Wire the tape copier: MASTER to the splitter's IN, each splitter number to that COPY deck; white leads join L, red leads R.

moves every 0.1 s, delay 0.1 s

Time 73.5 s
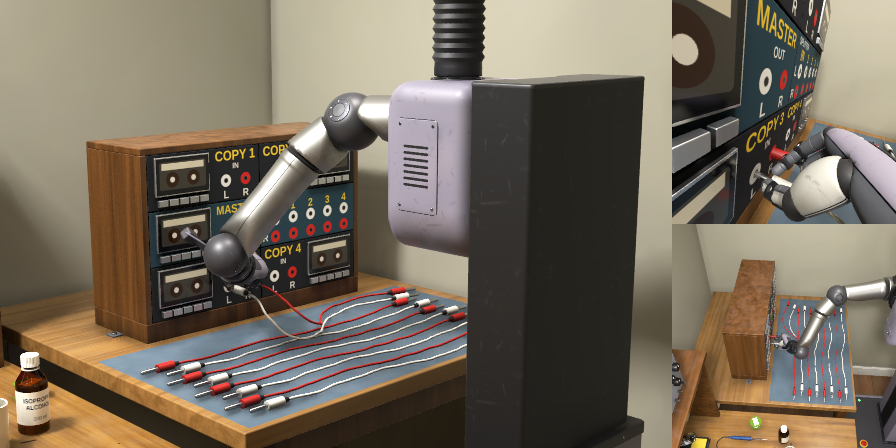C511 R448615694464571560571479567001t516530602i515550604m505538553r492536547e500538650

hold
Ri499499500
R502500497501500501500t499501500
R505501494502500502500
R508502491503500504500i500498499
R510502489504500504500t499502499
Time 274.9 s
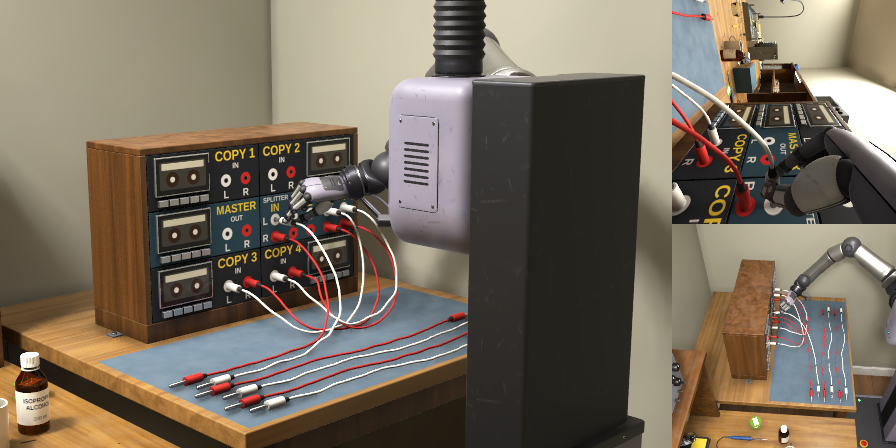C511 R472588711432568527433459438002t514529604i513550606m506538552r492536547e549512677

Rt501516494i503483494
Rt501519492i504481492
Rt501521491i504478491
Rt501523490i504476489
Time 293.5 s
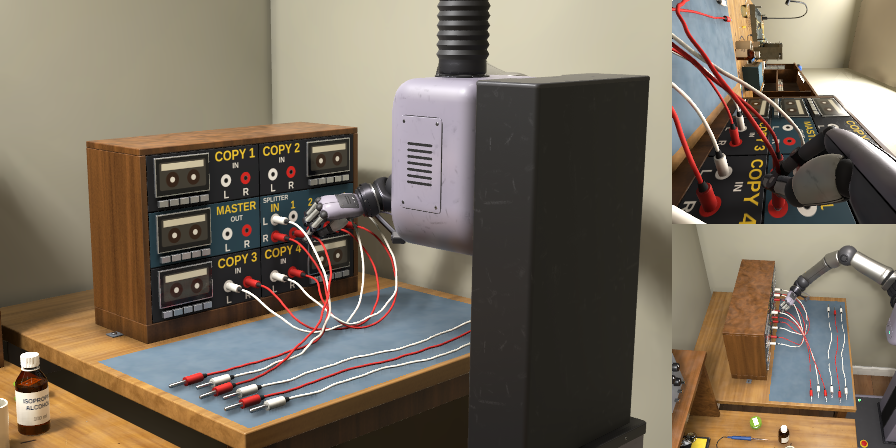C511 R480598718432568528434459437000t517535604i516541604m505537556r492534551e545523678

Rm500500498r500500498
Rm500500498
R493495507t497518492r500501499
R497495504t496511495i500490495m500500501r500500501
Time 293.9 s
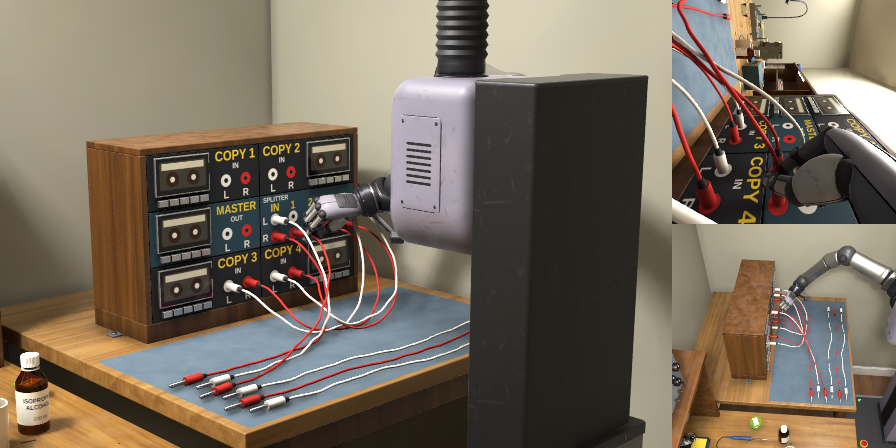C511 R479598719432568528434459437000t518536604i516541604m505537554r492534549e545523679

R501495500t496498499i499502500m500500505r500500504
R502495499t495490500i498513501m500500508r500499505
R503494499t496489500i498515501m500499506r500499505
Rt496490500i498515501m500500504r500500504
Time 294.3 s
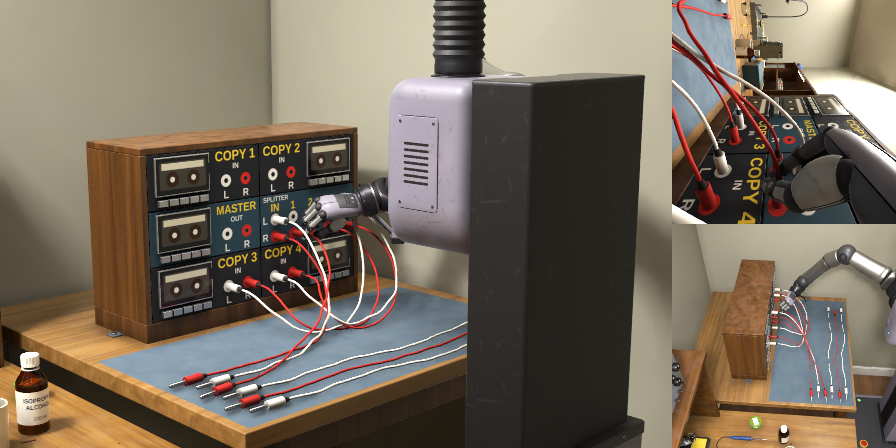C511 R480597719432567529434459437000t515530604i514546604m505537560r492533553e546521679

R502497497t496493500i498510500
Rt499499500i499502500
Ri500498500
Rt501502500
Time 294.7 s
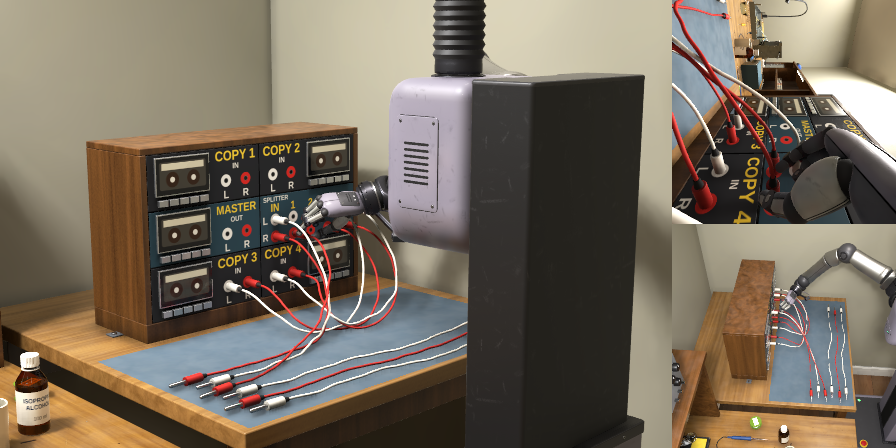C511 R480596718432567529434459437012t512522604i512558605m505537562r492534556e546520678

hold
hold
Rt500504500i500496500
hold
Rt500504500i500496500
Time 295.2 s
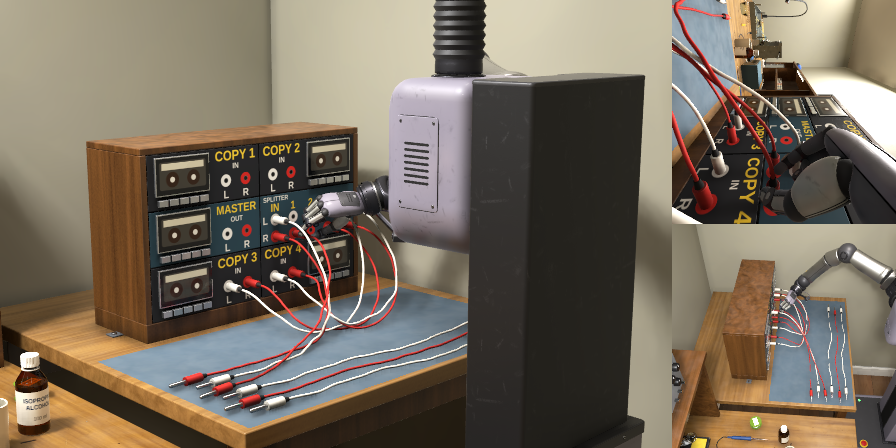C511 R480596718432567529434459437007t512526604i513554605m505537562r492534556e547520678

Rt500504500i500496500
Rt500504500i500496500
Rt500503500i500496500
Rt500499500i501495500
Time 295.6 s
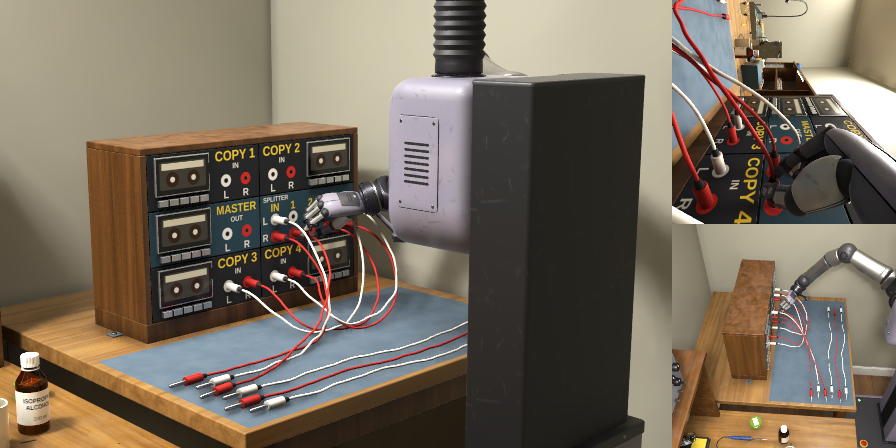C511 R480596718432567529434459437001t513529605i513549605m505537562r492534556e547520678

Rt500501500i500498500
Rt501508498i501495498m500500499r500500499
Rt501511497i501494497m500500497r500500497
R498499501t500511496i501493497
R495499503t500510497m500500497r500500497
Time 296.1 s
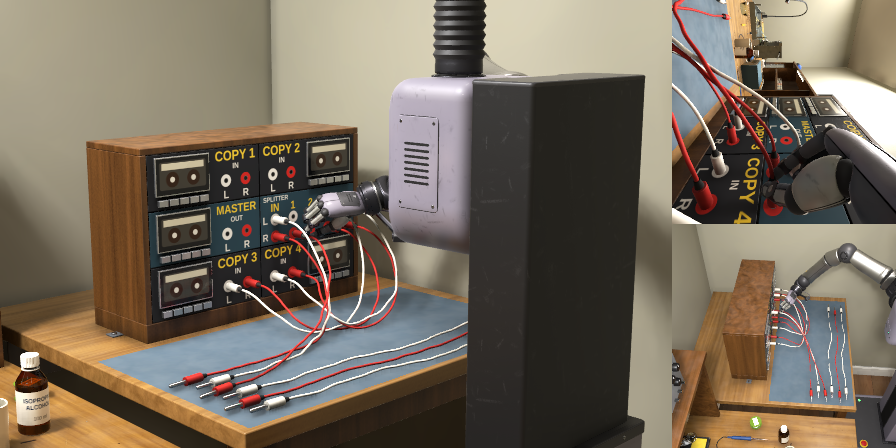C511 R480596718432567529434459437000t513530605i514547605m505537561r492534555e547520678

R492498506t500509497i501492497m500500497
R490498508t500510497i502490497r500500498
R489499509t500512496i502488496m500500497r500500498
Rt499514495i502487495r500500498
